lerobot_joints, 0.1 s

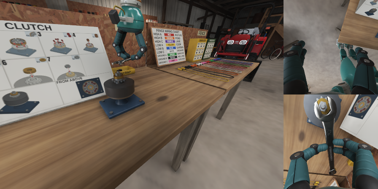R joints 121 81 -116 109 105 -63 27, 467 -303 151, 13 2 -99, 95 30 13, 11, tips 0 -15 130, 12 13 132, -12 13 131. L joints 131 79 -88 76 -64 115 -62, 445 356 427, 0 0 -100, 0 -100 0, 126, tips 0 75 145, 12 -74 147, -12 -74 147. Torso joints 475. Base. Head -46 30. Camera 171 -65 212, 60 -62 -50, -72 -70 0
{"right_j1.pos": 120.8, "right_j2.pos": 80.7, "right_j3.pos": -115.5, "right_j4.pos": 108.7, "right_j5.pos": 104.5, "right_j6.pos": -63.1, "right_j7.pos": 26.6, "right_grip.pos": 9, "right_thumb_x.pos": 0.0, "right_thumb_y.pos": -15.5, "right_thumb_z.pos": 129.8, "right_index_x.pos": 11.5, "right_index_y.pos": 12.8, "right_index_z.pos": 131.5, "right_middle_x.pos": -11.5, "right_middle_y.pos": 12.8, "right_middle_z.pos": 131.4, "left_j1.pos": 130.8, "left_j2.pos": 79.5, "left_j3.pos": -87.9, "left_j4.pos": 76.5, "left_j5.pos": -64.2, "left_j6.pos": 114.7, "left_j7.pos": -61.7, "left_grip.pos": 100, "left_thumb_x.pos": 0.0, "left_thumb_y.pos": 75.1, "left_thumb_z.pos": 145.4, "left_index_x.pos": 11.5, "left_index_y.pos": -74.1, "left_index_z.pos": 146.5, "left_middle_x.pos": -11.5, "left_middle_y.pos": -74.1, "left_middle_z.pos": 146.5, "t1.pos": 474.8, "forward.pos": 0.0, "left.pos": 0.0, "turn_left.pos": 0.0, "pan.pos": -45.9, "tilt.pos": 29.7}

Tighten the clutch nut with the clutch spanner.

{"right_j1.pos": 118.1, "right_j2.pos": 81.8, "right_j3.pos": -115.6, "right_j4.pos": 108.6, "right_j5.pos": 102.4, "right_j6.pos": -59.2, "right_j7.pos": 24.8, "right_grip.pos": 0, "right_thumb_x.pos": 0.0, "right_thumb_y.pos": -3.5, "right_thumb_z.pos": 122.8, "right_index_x.pos": 11.5, "right_index_y.pos": 2.8, "right_index_z.pos": 125.6, "right_middle_x.pos": -11.5, "right_middle_y.pos": 0.8, "right_middle_z.pos": 123.4, "left_j1.pos": 130.8, "left_j2.pos": 79.5, "left_j3.pos": -87.9, "left_j4.pos": 76.5, "left_j5.pos": -64.2, "left_j6.pos": 114.7, "left_j7.pos": -61.7, "left_grip.pos": 100, "left_thumb_x.pos": 0.0, "left_thumb_y.pos": 75.1, "left_thumb_z.pos": 145.4, "left_index_x.pos": 11.5, "left_index_y.pos": -74.1, "left_index_z.pos": 146.5, "left_middle_x.pos": -11.5, "left_middle_y.pos": -74.1, "left_middle_z.pos": 146.5, "t1.pos": 474.8, "forward.pos": 0.1, "left.pos": 0.0, "turn_left.pos": 0.0, "pan.pos": -45.9, "tilt.pos": 29.7}
